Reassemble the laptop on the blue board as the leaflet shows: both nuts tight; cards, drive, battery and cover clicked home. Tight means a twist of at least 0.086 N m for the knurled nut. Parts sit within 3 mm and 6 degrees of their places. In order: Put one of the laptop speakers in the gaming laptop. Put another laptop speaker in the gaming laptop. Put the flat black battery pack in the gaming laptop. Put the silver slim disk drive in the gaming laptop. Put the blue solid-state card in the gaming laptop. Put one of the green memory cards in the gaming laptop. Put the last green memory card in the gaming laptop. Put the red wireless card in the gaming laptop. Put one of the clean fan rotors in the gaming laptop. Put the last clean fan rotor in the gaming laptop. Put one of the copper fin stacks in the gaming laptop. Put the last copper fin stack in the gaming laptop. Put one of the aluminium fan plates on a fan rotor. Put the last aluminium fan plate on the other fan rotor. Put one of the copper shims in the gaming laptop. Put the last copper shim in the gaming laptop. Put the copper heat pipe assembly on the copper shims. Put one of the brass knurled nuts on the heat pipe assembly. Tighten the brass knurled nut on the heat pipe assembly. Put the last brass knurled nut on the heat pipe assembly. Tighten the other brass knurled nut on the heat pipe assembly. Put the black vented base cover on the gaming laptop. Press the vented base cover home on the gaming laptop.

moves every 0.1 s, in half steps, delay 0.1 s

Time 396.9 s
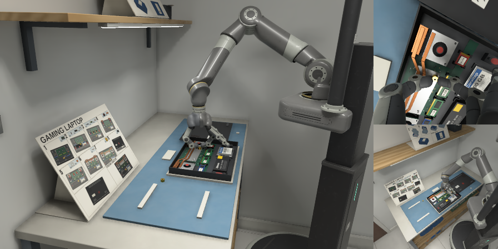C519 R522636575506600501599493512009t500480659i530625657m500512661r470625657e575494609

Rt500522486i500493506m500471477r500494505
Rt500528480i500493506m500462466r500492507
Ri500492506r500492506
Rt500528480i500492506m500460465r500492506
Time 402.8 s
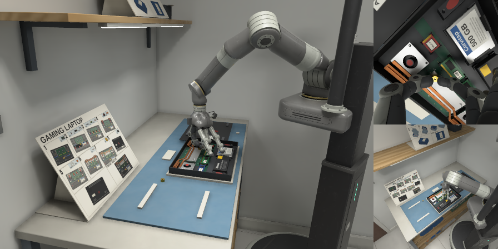C519 R522636574504600495556494417008t500482659i530626656m500513662r470622659e570503522

R501502502500464500500t500496500m500504500r500497503
R501500502500434500500t500495500m500506500
R500500500499410498500t500495499i500500501m500506499r500501499
R500500500499394498500t500498499m500503499r500504497
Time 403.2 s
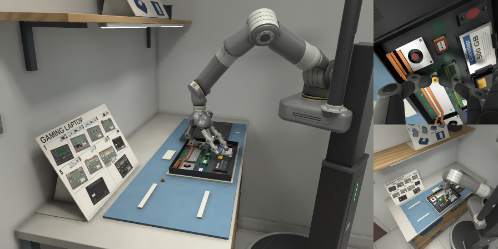C519 R522636575506600497587493451017t500478659i530626656m500518661r470620661e569499526

R501500502498388501500t500500499i500499501
R501500502498388501500t500501499r500503497
R501500502500388500500
R500500500500388500500t500501500r500502498
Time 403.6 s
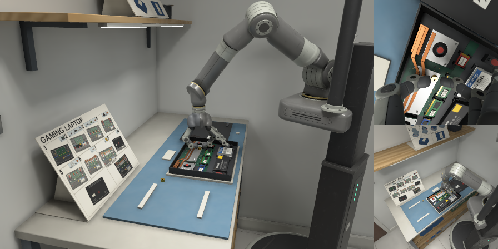C519 R522636575506600503593493535019t500478658i530625657m500519661r470622660e570493535

R500500500500390500500r500504496
R501498502500390500500
R499498502500388500500
R498500501500388500500
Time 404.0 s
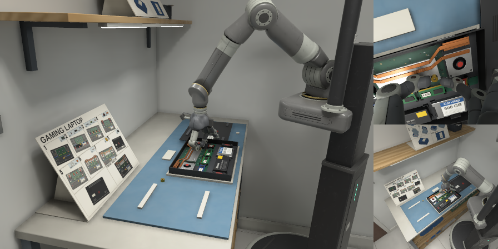C519 R522636575502600507533493594018t500478658i530625657m500519661r470622660e571486544

R500500500500390500500r500503497
R500500500500390500500
R500500500500388500500
R498500499500388500500
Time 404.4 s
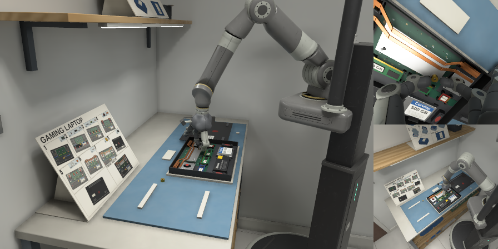C519 R521636575496600507449492586018t500478658i530625657m500519661r470621660e572482557

R498500499499390498500
R502500499499388498500r500503497
R502500499498388501500
R500498500498390501500
